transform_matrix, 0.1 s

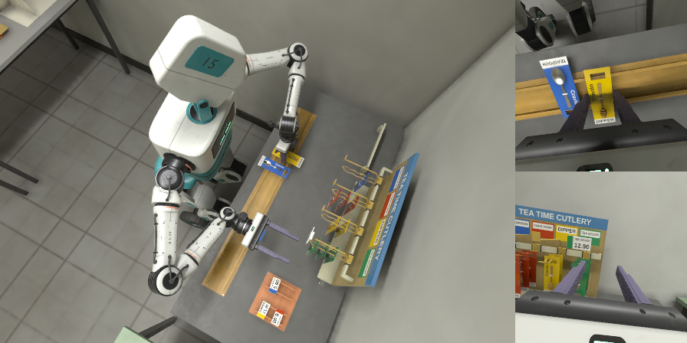R 512 -295 245, 99 -13 7, -13 -99 0, 74. L 385 151 26, 14 -2 -99, 15 99 1, 54. Base. Camera 385 -461 1311, -7 35 -93, 94 34 5
right matrix: -0.072 -0.127 0.989 0.512 0.011 -0.992 -0.127 -0.295 0.997 0.001 0.073 0.245; gripper: 0.074
left matrix: -0.979 0.151 0.136 0.385 0.150 0.989 -0.015 0.151 -0.137 0.005 -0.991 0.026; gripper: 0.054
base: 0.000 0.000 0.000

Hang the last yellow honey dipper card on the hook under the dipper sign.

right matrix: 0.089 -0.126 0.988 0.509 -0.005 -0.992 -0.127 -0.323 0.996 0.006 -0.089 0.226
left matrix: -0.990 0.036 0.137 0.390 0.036 0.999 0.001 0.148 -0.137 0.005 -0.991 0.040; gripper: 0.052
